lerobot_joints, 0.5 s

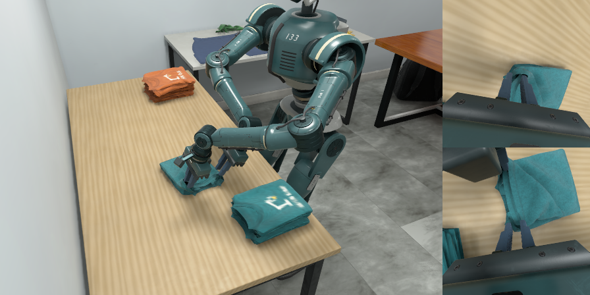R joints 75 -20 -110 68 -121 86 93, 420 135 843, 41 -21 -89, 2 -97 24, 18. L joints 70 38 -92 85 -107 56 56, 544 149 842, 24 -23 -94, 6 -97 25, 18. Torso joints 431. Base. Camera 822 1023 1619, -34 -75 -57, -91 42 0
{"right_j1.pos": 75.2, "right_j2.pos": -20.3, "right_j3.pos": -110.3, "right_j4.pos": 67.6, "right_j5.pos": -121.4, "right_j6.pos": 85.8, "right_j7.pos": 92.6, "right_grip.pos": 16, "left_j1.pos": 70.5, "left_j2.pos": 37.9, "left_j3.pos": -91.8, "left_j4.pos": 85.2, "left_j5.pos": -106.7, "left_j6.pos": 55.8, "left_j7.pos": 55.5, "left_grip.pos": 17, "t1.pos": 430.9, "forward.pos": 0.0, "left.pos": 0.0, "turn_left.pos": 0.0}

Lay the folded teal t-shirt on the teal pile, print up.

{"right_j1.pos": 80.1, "right_j2.pos": -8.4, "right_j3.pos": -106.1, "right_j4.pos": 84.8, "right_j5.pos": -122.3, "right_j6.pos": 82.6, "right_j7.pos": 95.0, "right_grip.pos": 16, "left_j1.pos": 76.2, "left_j2.pos": 31.2, "left_j3.pos": -93.0, "left_j4.pos": 85.4, "left_j5.pos": -109.8, "left_j6.pos": 67.3, "left_j7.pos": 64.2, "left_grip.pos": 17, "t1.pos": 430.9, "forward.pos": 0.1, "left.pos": -0.2, "turn_left.pos": 0.0}
